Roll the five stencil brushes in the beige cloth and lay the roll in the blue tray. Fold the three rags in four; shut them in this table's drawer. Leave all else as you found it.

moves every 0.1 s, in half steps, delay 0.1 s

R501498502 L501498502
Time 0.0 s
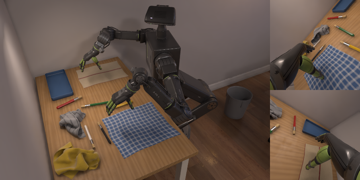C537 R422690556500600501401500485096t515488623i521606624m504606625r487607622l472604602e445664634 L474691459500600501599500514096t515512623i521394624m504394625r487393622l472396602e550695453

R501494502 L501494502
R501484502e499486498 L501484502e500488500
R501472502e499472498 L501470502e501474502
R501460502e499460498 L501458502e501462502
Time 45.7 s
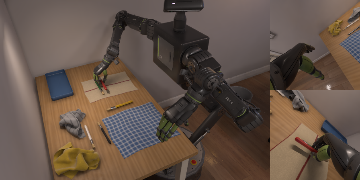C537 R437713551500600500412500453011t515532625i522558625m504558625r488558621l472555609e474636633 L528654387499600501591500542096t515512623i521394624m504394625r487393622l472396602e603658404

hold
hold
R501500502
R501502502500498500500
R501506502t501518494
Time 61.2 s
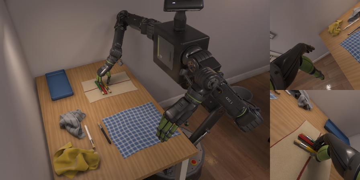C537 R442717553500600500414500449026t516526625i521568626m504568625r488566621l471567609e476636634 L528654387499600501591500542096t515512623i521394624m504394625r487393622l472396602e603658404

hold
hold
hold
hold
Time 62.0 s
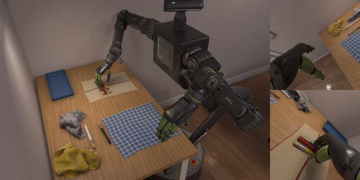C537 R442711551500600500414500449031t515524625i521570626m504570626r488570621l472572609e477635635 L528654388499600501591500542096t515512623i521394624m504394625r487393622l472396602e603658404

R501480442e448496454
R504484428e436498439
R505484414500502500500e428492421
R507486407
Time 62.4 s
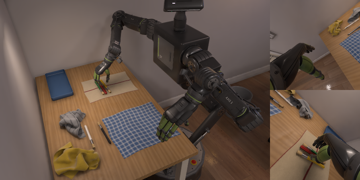C537 R442705537500600500414500448032t515523625i521570626m504570625r488570621l472573609e463633621 L528653387499600501591500542096t515512623i521394624m504394625r487393622l472396602e603658404

R506486401
R511490397
R511492395
R511494397500502500500
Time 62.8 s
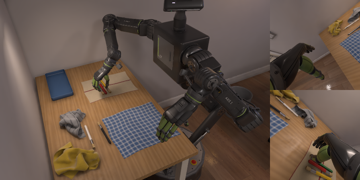C537 R444703516500600500414500449032t515523625i521570626m504570625r488570621l472573609e450633598 L528654387500600501591500542096t515512623i521394624m504394625r487393622l472396602e603658404

R510494399e472498389
R512496403e481498396
R509498408498500501500e490502403
R509502408
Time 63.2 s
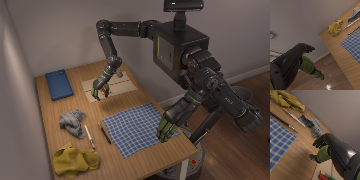C537 R446703496500600501414501450032t515523625i521570626m504570625r488570621l472573609e446633580 L528654387500600501591500542096t515512623i521394624m504394625r487393622l472396602e603658404

R510508406
R511514401
R510518399498502501500
R513520401
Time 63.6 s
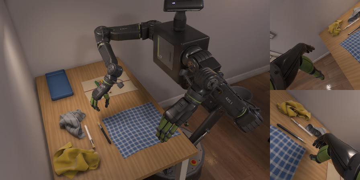C537 R448705472500600501413500450032t515523625i521570626m504570625r488570621l472573609e448637554 L528654387500600501591500542096t515512623i521394624m504394625r487393622l472396602e603658404

R512520409
R510518421
R506514440
R506512459
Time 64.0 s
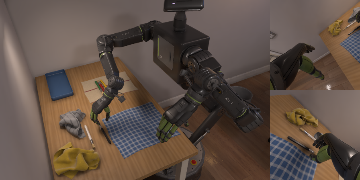C537 R450709455500600501413500451032t515523625i521570626m504570625r488570621l472573609e453640540 L528654387500600501591500542096t515512623i521394624m504394625r487393622l472396602e603658404

R503506480
hold
R499498503
hold
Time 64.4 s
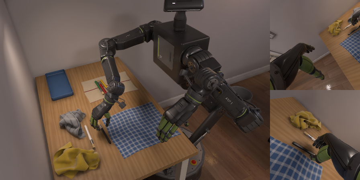C537 R451711449500600500413500451032t515523625i521570626m504570625r488570621l472573609e455642535 L528654387499600501591500542096t515512623i521394624m504394625r487393622l472396602e603657404

hold
R501502502
R501508502
R501510502
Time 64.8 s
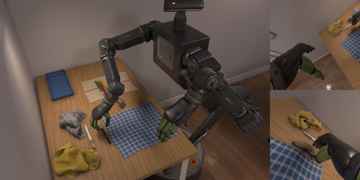C537 R451712449500600500413500451032t515523625i521570626m504570625r488570621l472573609e456643535 L528654387499600501591500542096t515512623i521394624m504394625r487393622l472396602e603657404

R501508502
R499508503
R499510503
R500510500
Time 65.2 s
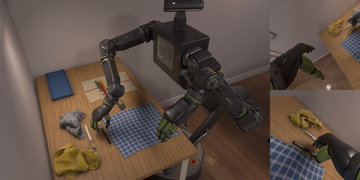C537 R450715449500600500413500451032t515523625i521570626m504570625r488570621l472573609e456644534 L528654387499600501591500542096t515512623i521394624m504394625r487393622l472396602e603657404

R500508500
R501508502
R500510504
R499510503
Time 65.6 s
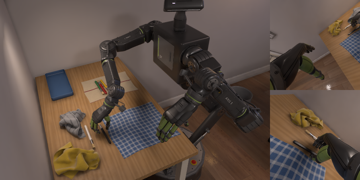C537 R450717448500600500413500450032t515523625i521570626m504570625r488570621l472573609e456645534 L528654387499600501591500542096t515512623i521394624m504394625r487393622l472396602e603657404

R499510503
R501508502
R501508502
R501506502
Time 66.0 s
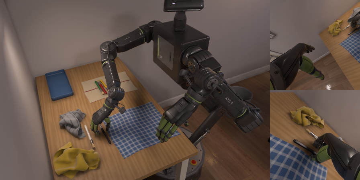C537 R450719448500600500413500451032t515523625i521570626m504570625r488570621l472573609e457647534 L528654387499600501591500542096t515512623i521394624m504394625r487393622l472396602e603657404

R501504502
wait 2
Rt501501499
hold
R501498504
R503498503
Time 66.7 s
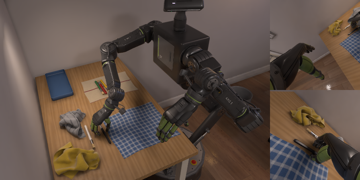C537 R450721448500600500413500451032t515523624i521570626m504570625r488570621l472573609e457647534 L528654387499600501591500542096t515512623i521394624m504394625r487393622l472396602e603657404

hold
hold
R501498504t500503500i500494500m500495500r500495500l500495500
hold
Rt500503501i500494500m500495500l500495500
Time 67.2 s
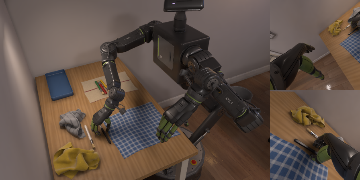C537 R450721448500600500413500451030t515524624i521570626m504569625r488570621l472572609e457647534 L528654387499600501591500542096t515512623i521394624m504394625r487393622l472396602e603657404

Rt500503501i500494500m500495500r500495500l501495500
Rt500504500i500494500m500495500r500495500l501495500
Rt500506500i500494500m500495500l500495500
Rt500506500i500494500m500495500r500495500l500495500
